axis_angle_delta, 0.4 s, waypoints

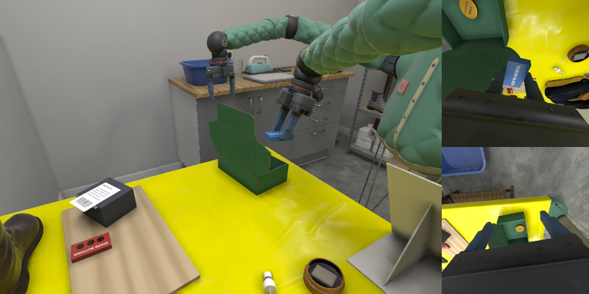R 795 -156 1012, -10 10 -99, -70 -72 0, 100. L 569 201 993, 34 18 -92, -44 90 1, 39. Base. Camera 633 873 1267, 15 -89 -44, -99 -16 -1

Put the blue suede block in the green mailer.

right position: 0.0 -0.1 -0.1
left position: 2.8 -9.5 -6.1; rotation: -0.06 -0.10 0.99 4.3; gripper: 3.3
base: 0.0 0.0 0.0
